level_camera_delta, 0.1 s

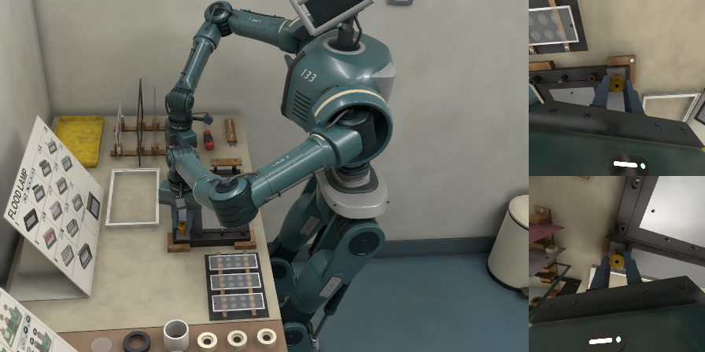R -182 1048 1484, -1 100 0, 59 0 -81, 25. L -147 1049 1200, 0 100 0, -99 0 16, 25. Base. Camera 1124, 4 59 81, 100 -7 0

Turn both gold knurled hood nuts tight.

R500500500499559500476 L500500500500559500475 B500500500
